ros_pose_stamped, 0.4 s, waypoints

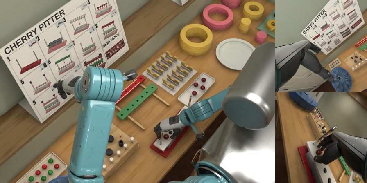R 326 -22 72, 6 4 -100, 80 60 7, 31, tips 15 23 124, 24 69 126, 6 69 126. L 389 299 617, 0 0 -100, -100 0 0, 96, tips 15 12 123, 21 -106 124, 4 -106 125. Base. Camera -44 588 1383, 38 -44 -82, -76 -65 0
right_pose: {position: {x: 0.3261, y: -0.0224, z: 0.0724}, orientation: {x: 0.447, y: 0.894, z: 0.031, w: 0.016}}
right_gripper: {position: 0.0313}
right_thumb: {thumb_x: 0.0151, thumb_y: 0.0228, thumb_z: 0.1242}
right_index: {index_x: 0.0241, index_y: 0.0692, index_z: 0.1257}
right_middle: {middle_x: 0.0059, middle_y: 0.0689, middle_z: 0.1256}
left_pose: {position: {x: 0.3894, y: 0.2990, z: 0.6169}, orientation: {x: 0.707, y: -0.707, z: 0.000, w: 0.001}}
left_gripper: {position: 0.0960}
left_thumb: {thumb_x: 0.0151, thumb_y: 0.0120, thumb_z: 0.1231}
left_index: {index_x: 0.0212, index_y: -0.1057, index_z: 0.1242}
left_middle: {middle_x: 0.0041, middle_y: -0.1062, middle_z: 0.1253}
base: {forward: 0.0000, left: 0.0000, turn_left: 0.000}

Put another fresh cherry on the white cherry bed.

right_pose: {position: {x: 0.3305, y: -0.0286, z: 0.0906}, orientation: {x: 0.447, y: 0.894, z: 0.031, w: 0.016}}
right_gripper: {position: 0.0295}
right_thumb: {thumb_x: 0.0150, thumb_y: 0.0240, thumb_z: 0.1242}
right_index: {index_x: 0.0240, index_y: 0.0693, index_z: 0.1257}
right_middle: {middle_x: 0.0058, middle_y: 0.0689, middle_z: 0.1256}
left_pose: {position: {x: 0.3893, y: 0.2990, z: 0.6171}, orientation: {x: 0.707, y: -0.707, z: 0.000, w: 0.000}}
base: {forward: -0.0006, left: 0.0001, turn_left: 0.000}
